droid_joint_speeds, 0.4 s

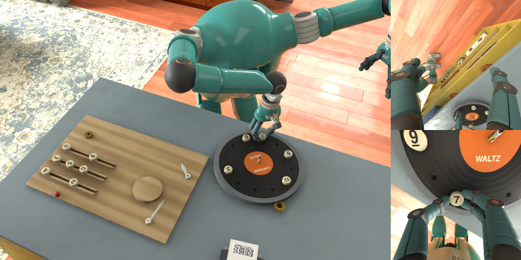R joints 135 49 -93 118 -77 75 0, 402 -30 43, 4 -3 -100, 8 -100 3, 18, tips 0 -18 145, 12 18 146, -12 16 146. L joints 138 112 -84 119 -65 105 39, 370 382 186, 0 0 -100, 100 -2 0, 126, tips 0 75 145, 12 -74 147, -12 -74 146. Torso joints 372. Base. Camera 1119 -456 986, -64 16 -75, 24 97 0

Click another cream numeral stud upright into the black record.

[0.00, 0.00, 0.00, 0.00, 0.00, 0.00, 0.00, 0.79, 0.000, -0.017, 0.003, 0.000, 0.018, 0.003, 0.000, 0.015, 0.001, 0.00, 0.00, 0.00, 0.00, 0.00, 0.00, 0.00, 0.00, 0.000, 0.000, 0.000, 0.000, 0.000, 0.000, 0.000, 0.000, 0.000, 0.000, 0.000, 0.000, 0.000]
